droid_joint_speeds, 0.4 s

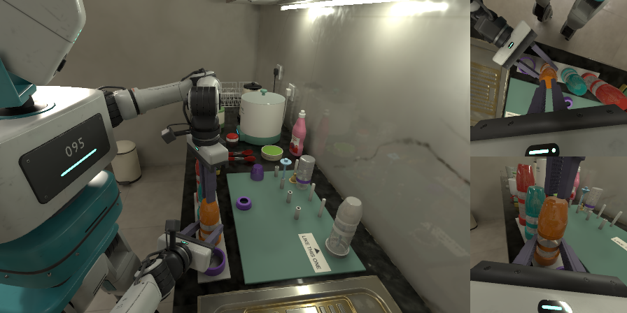R joints 87 26 -127 115 -49 -20 -54, 378 120 57, 21 91 -37, 97 -23 -1, 53. L joints 99 37 -84 116 -79 97 -60, 377 121 174, 0 0 -100, -64 76 0, 14. Torso joints 385. Base. Camera 498 -359 589, -9 86 -51, 99 12 3

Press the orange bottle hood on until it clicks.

[0.00, 0.00, 0.00, 0.00, 0.00, 0.00, 0.00, 0.66, -0.04, 0.00, -0.02, 0.02, -0.05, -0.03, 0.01, 0.89, 0.000, 0.000, 0.000, 0.000]
